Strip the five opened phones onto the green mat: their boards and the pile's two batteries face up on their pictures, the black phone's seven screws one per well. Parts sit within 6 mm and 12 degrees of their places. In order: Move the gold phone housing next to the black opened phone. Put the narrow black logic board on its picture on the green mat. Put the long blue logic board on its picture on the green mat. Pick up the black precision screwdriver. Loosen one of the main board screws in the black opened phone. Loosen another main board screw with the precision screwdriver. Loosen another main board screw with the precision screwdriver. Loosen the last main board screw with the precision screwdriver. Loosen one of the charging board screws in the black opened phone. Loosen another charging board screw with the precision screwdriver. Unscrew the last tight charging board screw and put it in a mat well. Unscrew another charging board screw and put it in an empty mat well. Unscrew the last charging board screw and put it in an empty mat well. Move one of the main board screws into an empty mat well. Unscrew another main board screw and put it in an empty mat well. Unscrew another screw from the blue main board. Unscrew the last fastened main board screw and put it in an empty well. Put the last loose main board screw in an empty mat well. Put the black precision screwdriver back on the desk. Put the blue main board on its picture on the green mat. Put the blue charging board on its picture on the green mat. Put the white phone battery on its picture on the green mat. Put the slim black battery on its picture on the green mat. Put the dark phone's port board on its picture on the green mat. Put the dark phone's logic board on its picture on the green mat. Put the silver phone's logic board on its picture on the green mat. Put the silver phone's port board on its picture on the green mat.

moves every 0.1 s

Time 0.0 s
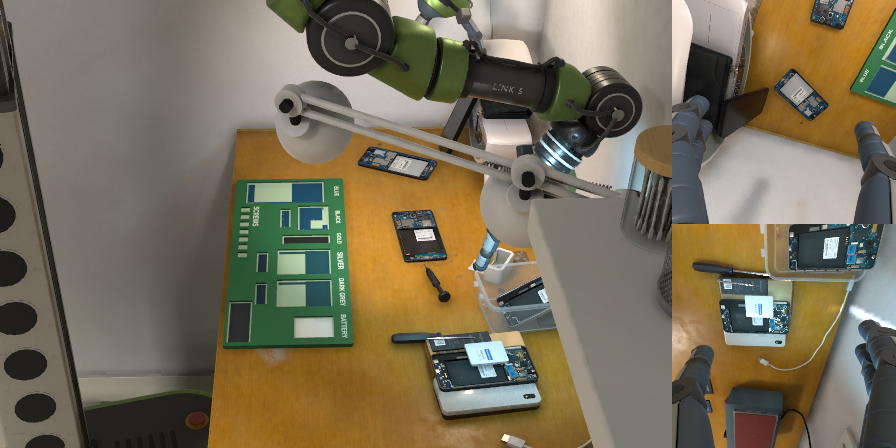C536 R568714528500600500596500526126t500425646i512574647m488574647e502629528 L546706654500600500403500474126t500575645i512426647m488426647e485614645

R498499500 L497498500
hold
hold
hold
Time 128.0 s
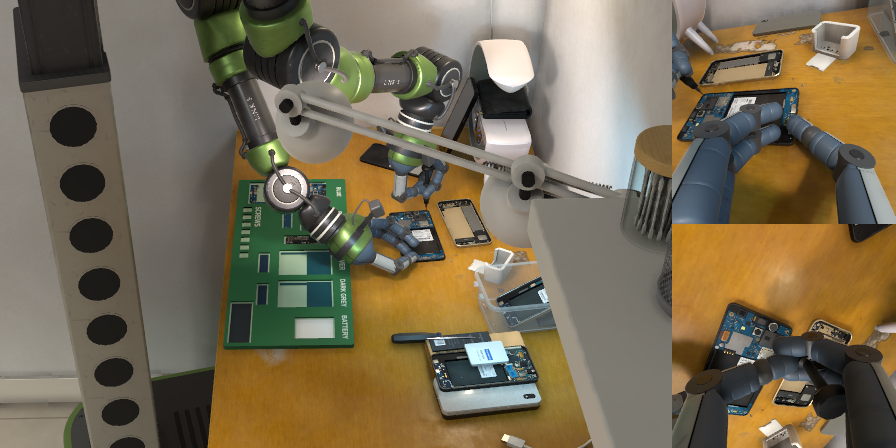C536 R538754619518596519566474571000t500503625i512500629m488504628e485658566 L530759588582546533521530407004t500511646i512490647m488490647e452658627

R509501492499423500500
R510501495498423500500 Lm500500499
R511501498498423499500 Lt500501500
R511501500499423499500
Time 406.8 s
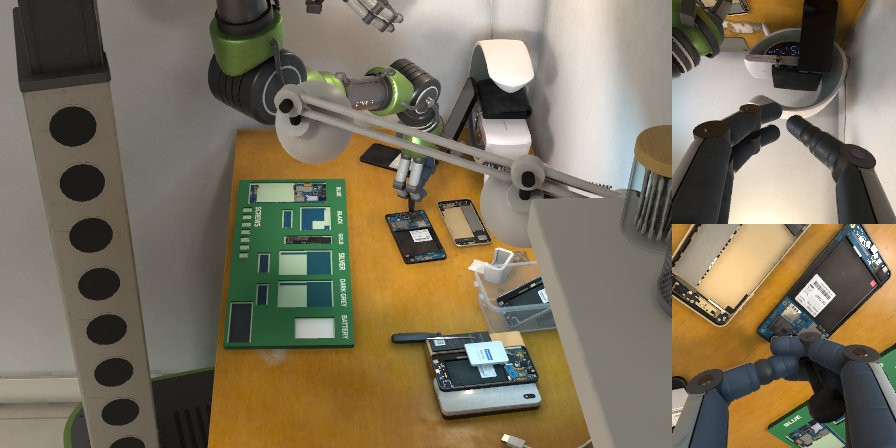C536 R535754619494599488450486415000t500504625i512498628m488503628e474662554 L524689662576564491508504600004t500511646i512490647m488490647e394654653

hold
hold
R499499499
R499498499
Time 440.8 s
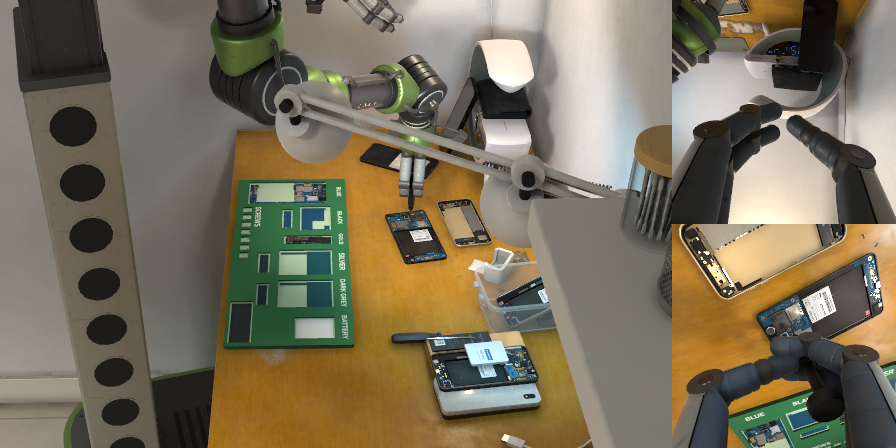C536 R534752619496599486475486404000t500504625i512498628m488503628e474662554 L524689662576564491508504600004t500511646i512490647m488490647e394654653

R505500500501542499500
hold
R500501499
R499502499
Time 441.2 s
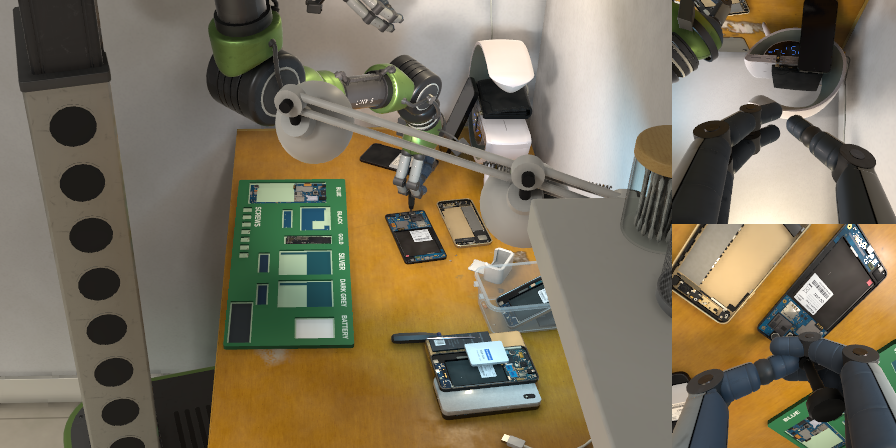C536 R535752619493599488450487415000t500504625i512498628m488503628e474662554 L524689662576564491508504600004t500511646i512490647m488490647e394654653

hold
hold
hold
R499500499
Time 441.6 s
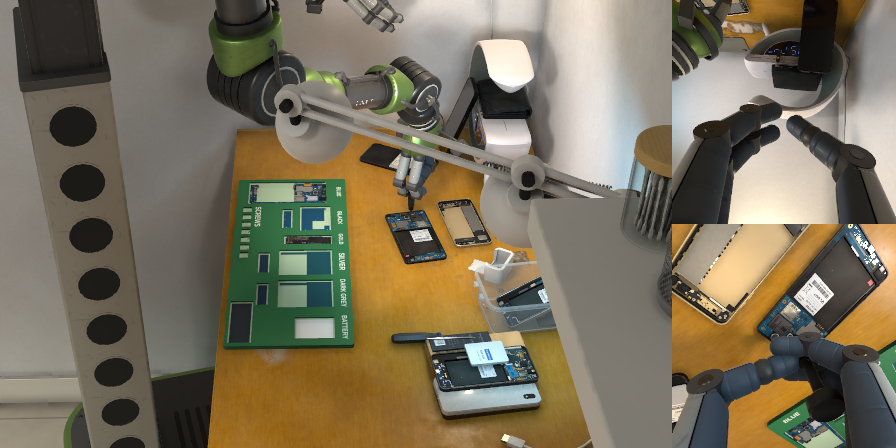C536 R535752619493599488450487415000t500504625i512498628m488503628e474662554 L524689662576564491508504600004t500511646i512490647m488490647e394654653

hold
R499502498
R499503499
hold
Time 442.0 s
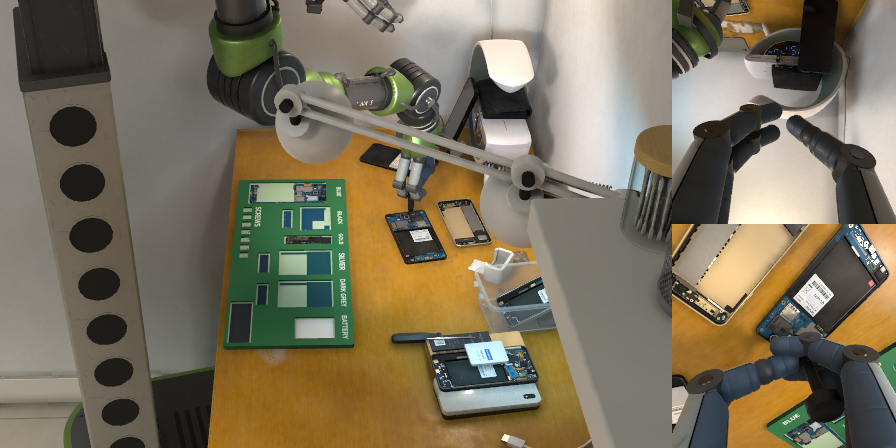C536 R535753619493599488450487415000t500504625i512498628m488503628e474662554 L524689662576564491508504600004t500511646i512490647m488490647e394654653

hold
hold
hold
R499498499t500512490i500488492m500491494
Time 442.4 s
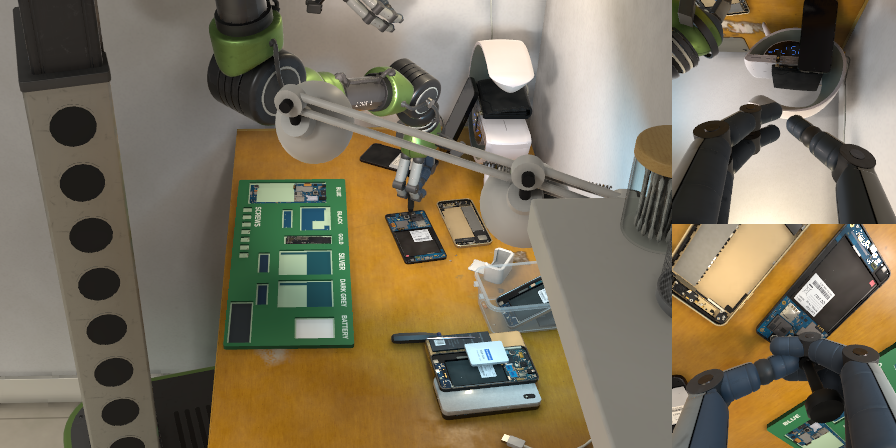C536 R535753619493599488450487415000t500504625i512498628m488503628e474662554 L524689662576564491508504600004t500511646i512490647m488490647e394654653

R499497499t500509493i500490494m500493496
R499496499
hold
hold
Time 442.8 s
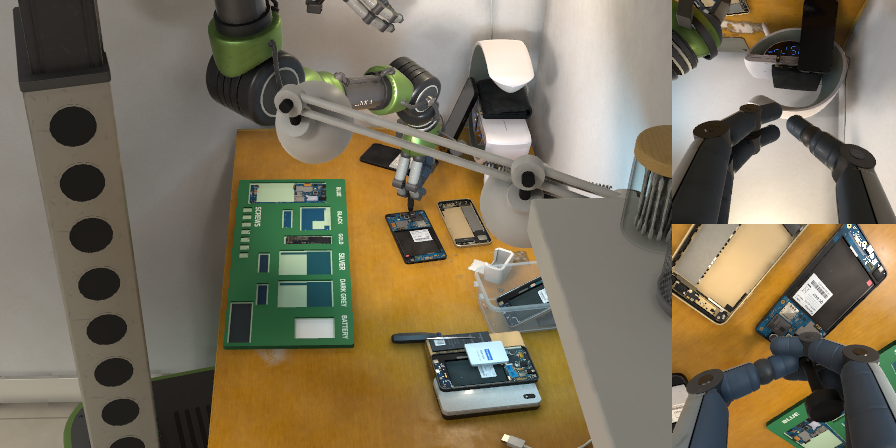C536 R535753619493599488450487415000t500504625i512498629m488504628e473662553 L524689662576564491508504600004t500511646i512490647m488490647e394654653

hold
hold
hold
R499500501
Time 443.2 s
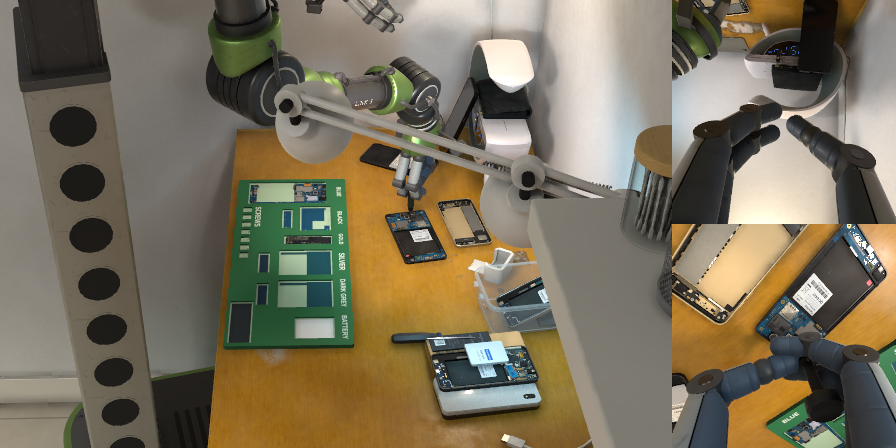C536 R535753619493599488450487415000t500504625i512498629m488504628e473662553 L524689662576564491508504600004t500511646i512490647m488490647e394654653

R499500502
R500502502
R500503501
hold
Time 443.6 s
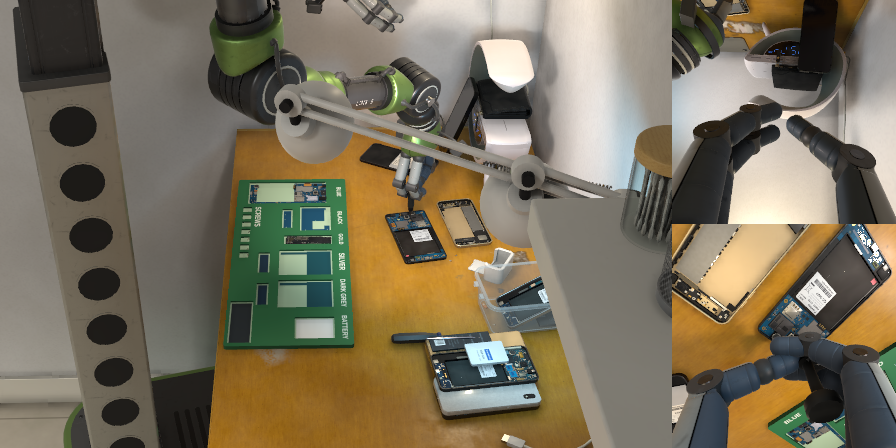C536 R535753620494599488450487415000t500504625i512498629m488504628e474662554 L524689662576564491508504600004t500511646i512490647m488490647e394654653

hold
Rt500511491i500488493m500491494
Rt500513489i500487491m500489493
Rt500515486i500485489m500488491
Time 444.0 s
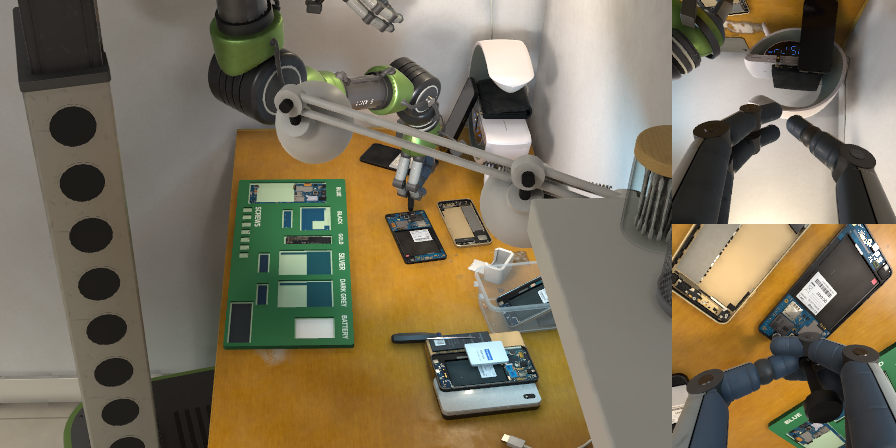C536 R535753620494599488450487415000t500504625i512498629m488503628e474662554 L524689662576564491508504600004t500511646i512490647m488490647e394654653

hold
R497501500500490500500t500514487
R494501501500471500500
R492501501500452500500
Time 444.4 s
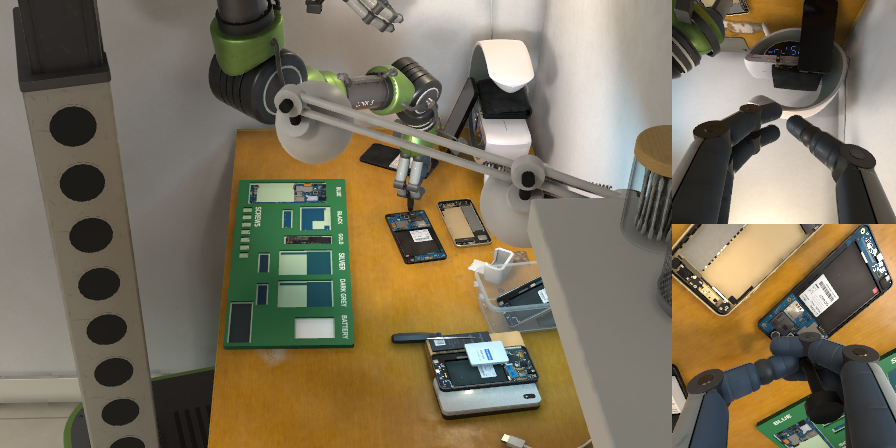C536 R534753620496599487466486407000t500504625i512498628m488503628e474662554 L524689662576564491508504600004t500511646i512490647m488490647e394654653

R490501501500438500500
R488501499500429500500
R488500497501425501500
R488501494501423501500
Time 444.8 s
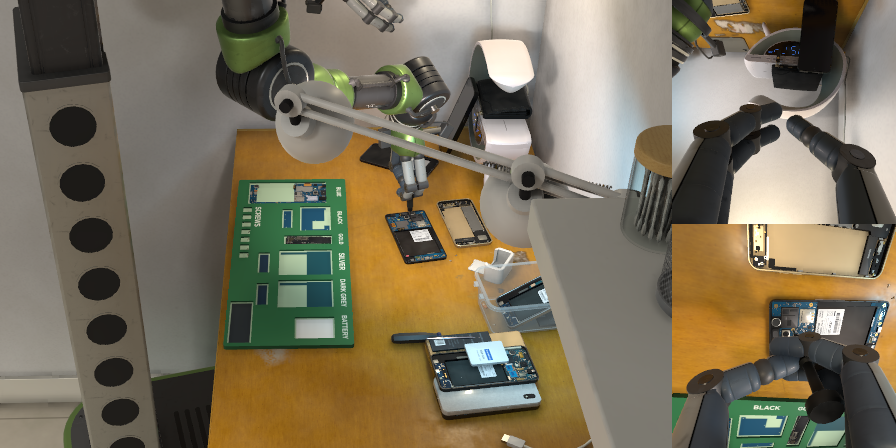C536 R531753619507599487543485411000t500504625i512498628m488503628e476662556 L524689662576564491508504600004t500511646i512490647m488490647e394654653

R490500492501423502500
R492501490500423501500
R494501488500423501500
R497501487500423501500
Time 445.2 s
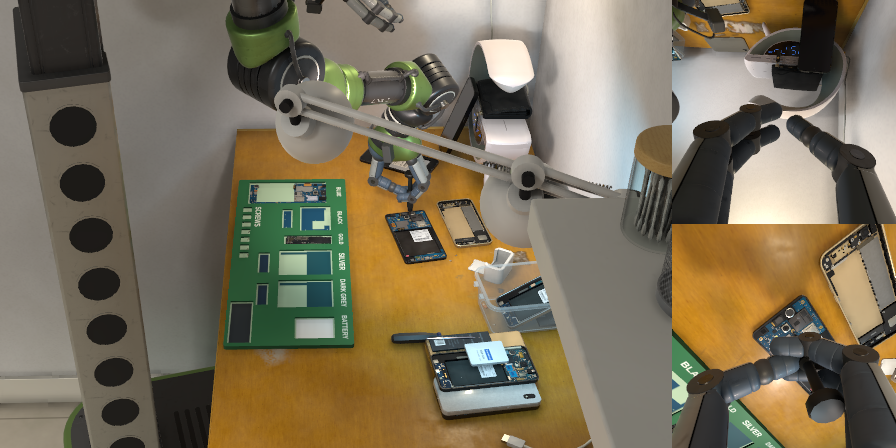C536 R529753616515599498596485478000t500504625i512498628m488503628e480661559 L524689662576564491508504600004t500511646i512490647m488490647e394654653

R499500487499423502500
R502500487499423501500
R505500488498423501500
R507500490498423501500
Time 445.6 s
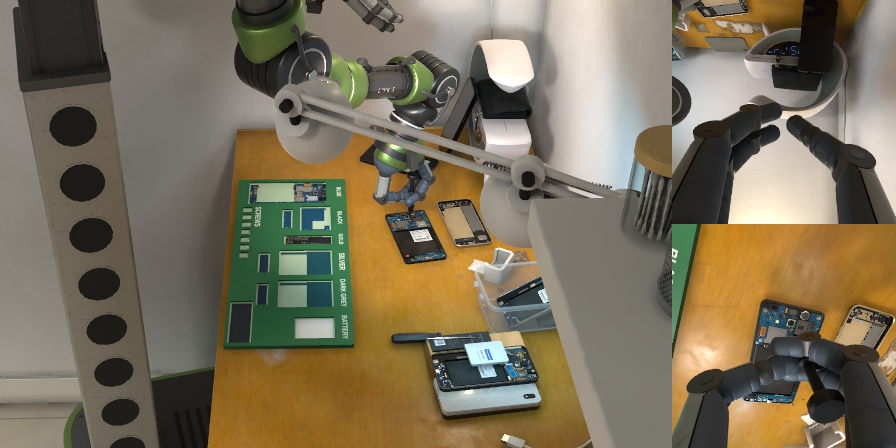C536 R531753613511599510577485561000t500504625i512498628m488503628e482660562 L524689662576564491508504600004t500511646i512490647m488490647e394654653

R508500492498423500500
R510501494499423500500
R511501497499423500500
R511501499499423500500
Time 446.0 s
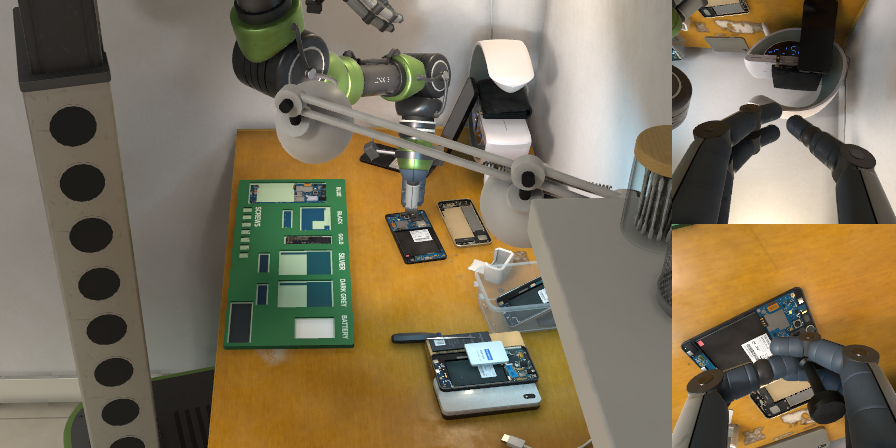C536 R534753612499599515501485599000t500504625i512498628m488503628e482660563 L524689662576564491508504600004t500511646i512490647m488490647e394654653

R510500502498423499500
R509500504499423499500
R508500507499422499500
R507500508500422499500
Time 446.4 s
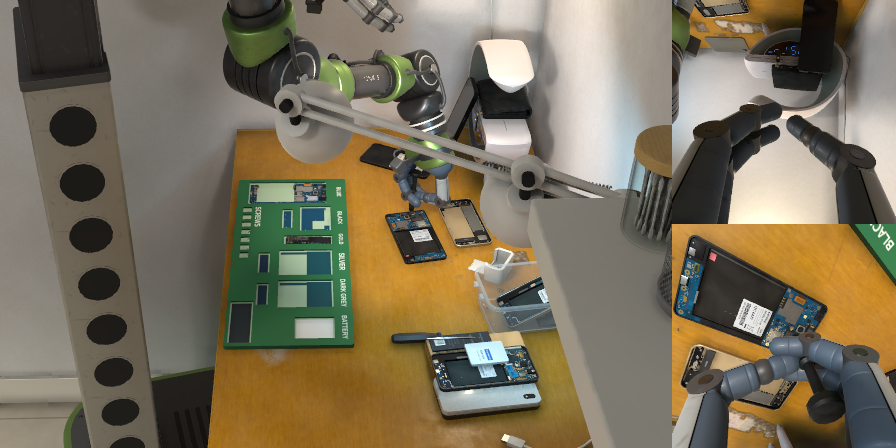C536 R537753614488599509423485562000t500504625i512498628m488503628e479661561 L524689662576564491508504600004t500511646i512490647m488490647e394654653

R504501510500423499500
R502500511500424498500
R499500510501429498500
R498500509501434499500
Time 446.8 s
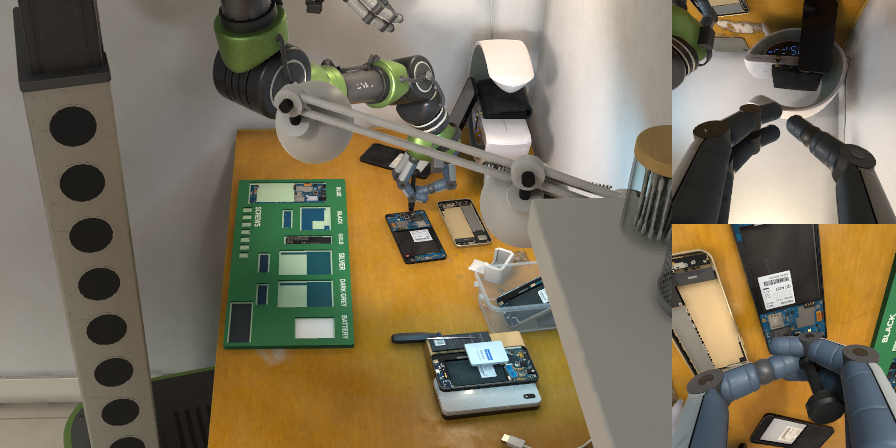C536 R537753617486599496403485481000t500504625i512498628m488503628e475662557 L524689662576564491508504600004t500511646i512490647m488490647e394654653

R497500507501448499500
R497500503501468499500
hold
R498498499
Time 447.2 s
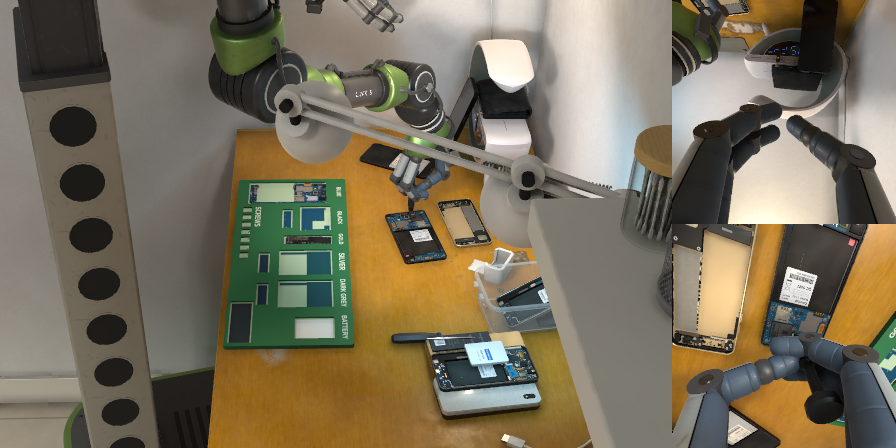C536 R537753618489599492416486447000t500504625i512498628m488503628e474662555 L524689662576564491508504600004t500511646i512490647m488490647e394654653

R498495499
R499492499t500513488i500487491m500490493
R499492499t500510492i500489493m500492495
Rt500509493i500490494m500493496
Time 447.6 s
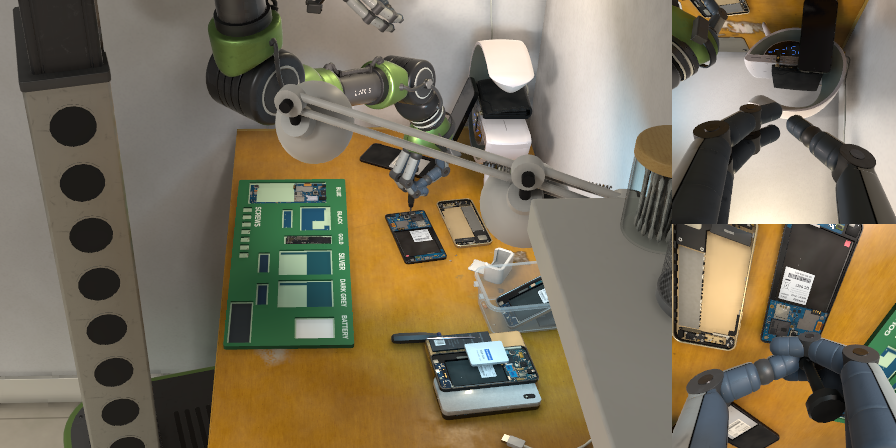C536 R537751618489599493416486447000t500504625i512498628m488503628e473662554 L524689662576564491508504600004t500511646i512490647m488490647e394654653

R499498499
hold
hold
R499495500
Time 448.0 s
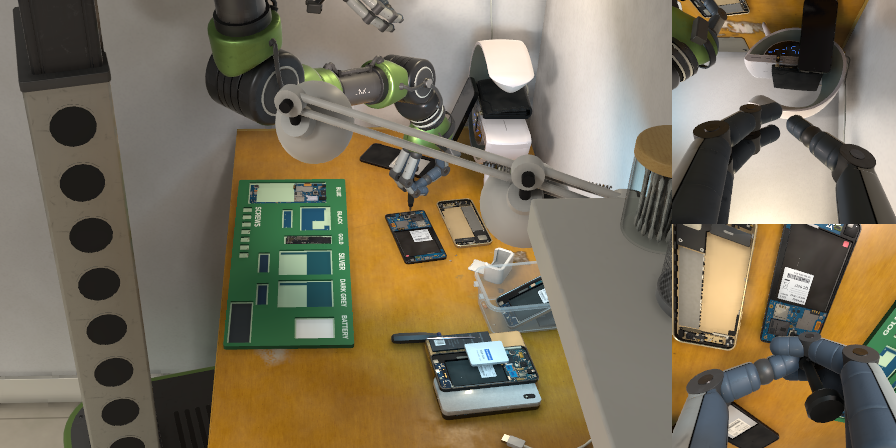C536 R536751618489599492416486447000t500504625i512498629m488504628e473662554 L524689662576564491508504600004t500511646i512490647m488490647e394654653

R496490499500503500500
R486489498501515500500
R474491497502530500500
R462494496503544499500
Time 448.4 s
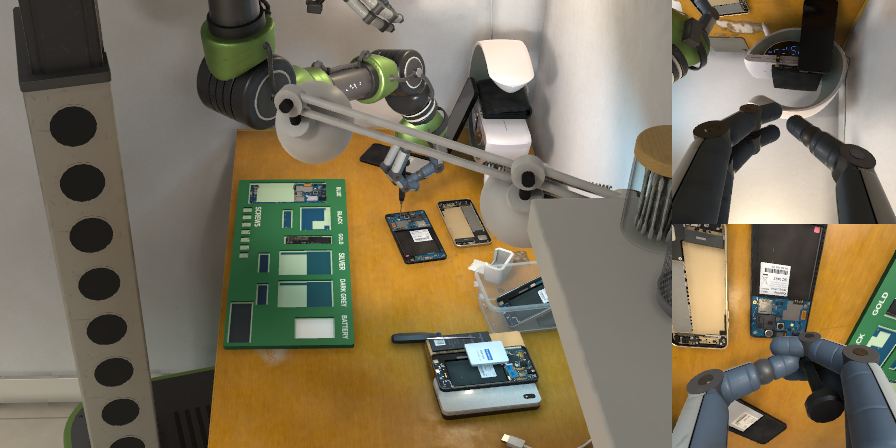C536 R531748618487599496407486465000t500504625i512498629m488504628e470663551 L525689662576564491508504600004t500511646i512490647m488490647e394654653

R456496495503553499500
R452498495503558498500t500510491i500489493m500492494
R451498496504561497500t500512490i500488492m500490494
R449499496503562496500t500514488i500486490m500489492
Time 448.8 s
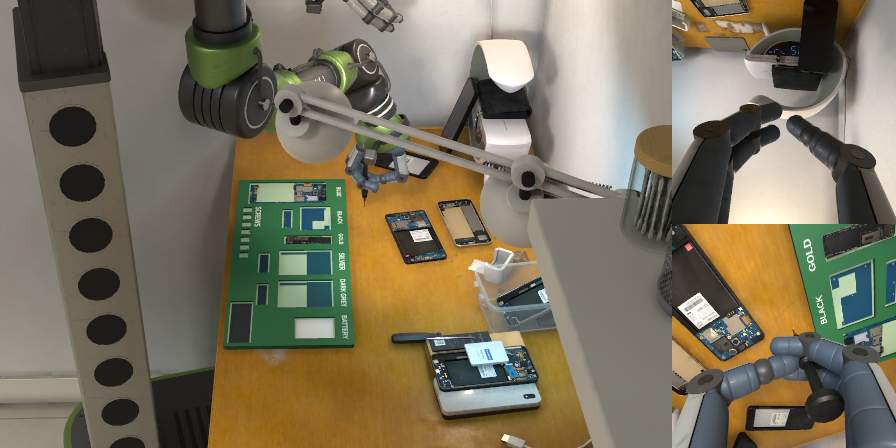C536 R515747616491599508405489530000t500504625i512498628m488503628e465663545 L524689662576564491508504600004t500511646i512490647m488490647e394654653

R449499496502562496500t500514487m500488492
R449499496502562497500
R449499496501562497500
R448499496500562497500
